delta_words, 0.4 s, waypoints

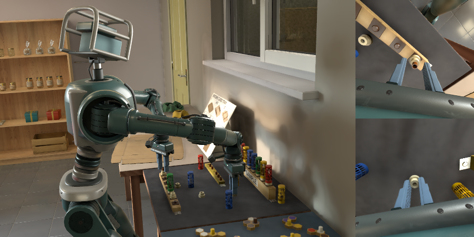R 190 647 1467, -1 100 0, -18 0 98, 18. L -94 616 1672, 0 100 0, -63 0 77, 35. Base. Camera 670, -1 23 97, 100 5 0

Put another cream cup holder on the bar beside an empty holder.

R left 20 up 40 near 10 tipaway 0 close 4 L right 5 up 30 near 10 tipaway 0 B500500500
